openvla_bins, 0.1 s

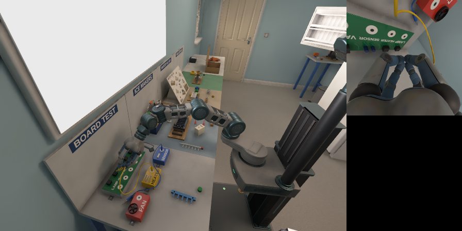R -261 254 818, -51 86 -5, -33 -25 -91, 7, tips 0 -11 157, 13 0 160, 0 15 160, -10 0 158. Base. Camera 824, 2 -82 -57

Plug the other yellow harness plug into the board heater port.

130 128 129 120 140 127 0 128 128 128 128 128 128 128 128 128 128 128 128 128 128 128
